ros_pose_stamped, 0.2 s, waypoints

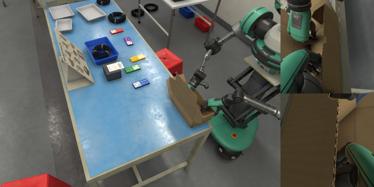R 618 -67 767, 55 -28 -79, 49 87 3, 0, tips 13 41 124, 17 53 124, 3 52 125, -12 50 121, -27 50 109. L 498 95 794, 18 16 -97, -51 86 5, 50, tips 14 -14 124, 21 -76 125, 4 -82 125, -12 -82 122, -27 -81 109. Base. Camera 1191 568 1794, -26 -59 -76, -92 39 1
right_pose: {position: {x: 0.6176, y: -0.0673, z: 0.7667}, orientation: {x: 0.242, y: 0.915, z: -0.069, w: 0.317}}
right_gripper: {position: 0.0000}
right_thumb: {thumb_x: 0.0133, thumb_y: 0.0409, thumb_z: 0.1243}
right_index: {index_x: 0.0171, index_y: 0.0531, index_z: 0.1244}
right_middle: {middle_x: 0.0030, middle_y: 0.0516, middle_z: 0.1252}
right_ring: {ring_x: -0.0124, ring_y: 0.0503, ring_z: 0.1208}
right_little: {little_x: -0.0274, little_y: 0.0496, little_z: 0.1086}
left_pose: {position: {x: 0.4985, y: 0.0953, z: 0.7936}, orientation: {x: -0.262, y: 0.957, z: 0.054, w: 0.109}}
left_gripper: {position: 0.0502}
left_thumb: {thumb_x: 0.0144, thumb_y: -0.0139, thumb_z: 0.1243}
left_index: {index_x: 0.0209, index_y: -0.0762, index_z: 0.1250}
left_middle: {middle_x: 0.0037, middle_y: -0.0820, middle_z: 0.1252}
left_ring: {ring_x: -0.0124, ring_y: -0.0819, ring_z: 0.1217}
left_little: {little_x: -0.0270, little_y: -0.0805, little_z: 0.1095}
base: {forward: 0.0000, left: 0.0000, turn_left: 0.000}

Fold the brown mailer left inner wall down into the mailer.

right_pose: {position: {x: 0.6161, y: -0.0680, z: 0.7492}, orientation: {x: 0.241, y: 0.918, z: -0.075, w: 0.305}}
right_thumb: {thumb_x: 0.0204, thumb_y: 0.0768, thumb_z: 0.1053}
right_index: {index_x: 0.0198, index_y: 0.0351, index_z: 0.1162}
right_middle: {middle_x: 0.0045, middle_y: 0.0422, middle_z: 0.1202}
right_ring: {ring_x: -0.0119, ring_y: 0.0474, ring_z: 0.1195}
right_little: {little_x: -0.0270, little_y: 0.0490, little_z: 0.1084}
left_pose: {position: {x: 0.5008, y: 0.0922, z: 0.7913}, orientation: {x: -0.274, y: 0.953, z: 0.061, w: 0.109}}
left_gripper: {position: 0.0408}
left_thumb: {thumb_x: 0.0154, thumb_y: -0.0229, thumb_z: 0.1233}
left_index: {index_x: 0.0209, index_y: -0.0732, index_z: 0.1250}
left_middle: {middle_x: 0.0038, middle_y: -0.0806, middle_z: 0.1252}
left_ring: {ring_x: -0.0124, ring_y: -0.0739, ring_z: 0.1217}
left_little: {little_x: -0.0280, little_y: -0.0755, little_z: 0.1095}
base: {forward: 0.0000, left: 0.0002, turn_left: 0.001}
